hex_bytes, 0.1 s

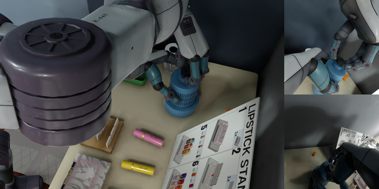R 118 617 516, 0 100 0, 40 0 -92, 36, tips 22 30 154, 34 86 155, 9 86 155. L 112 692 515, 75 53 -41, -48 1 -87, 73, tips 22 -12 153, 34 -105 155, 9 -105 155. Base. Camera 785, 0 82 57, 100 0 0

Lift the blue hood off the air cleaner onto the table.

800800800800800800B977FE8298008007E88007FF7F1800800800800800800800828800800800800800800800800800800800800
